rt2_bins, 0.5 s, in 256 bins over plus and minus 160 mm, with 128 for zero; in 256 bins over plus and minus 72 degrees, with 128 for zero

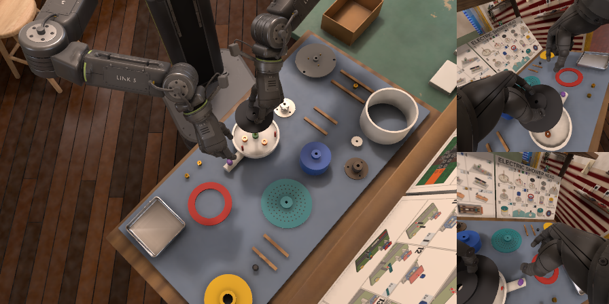R 624 -119 1039, 11 35 -93, 95 -30 0, 24, tips 12 14 104, 12 65 105, 6 36 63, -8 34 55, -18 33 50. L 566 -28 1029, -6 -37 -93, -99 17 0, 20, tips 14 -18 104, 13 -62 105, 5 -38 53, -8 -36 47, -18 -35 43. Base. Camera 983 -206 1904, -37 8 -92, 45 89 -11

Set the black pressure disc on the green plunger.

0 128 128 128 128 128 128 179 128 128 128 128 128 128 128 128 128 128 128 128 128 128 128 127 127 94 129 130 128 242 128 128 128 128 128 128 128 128 128 128 128 128 128 128 128 128 128 128
